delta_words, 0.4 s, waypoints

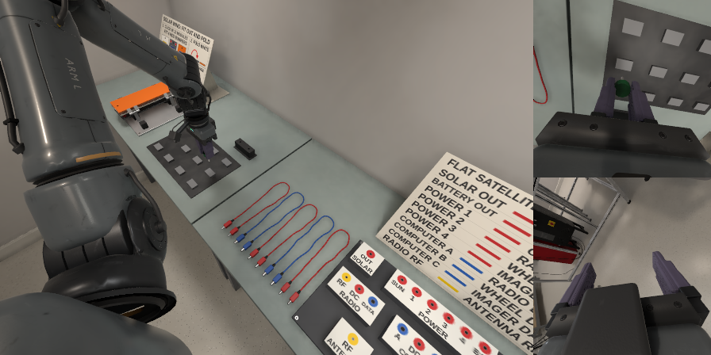R -465 512 -502, -68 59 -44, -13 49 86, 94. L -199 566 556, 0 100 -1, -70 1 71, 24. Base. Head 72 52. Camera 1462, 0 78 62, 100 0 0

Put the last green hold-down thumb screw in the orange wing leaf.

R right 0 L left 132 up 20 away 62 ccw 17 close 11 B500500500
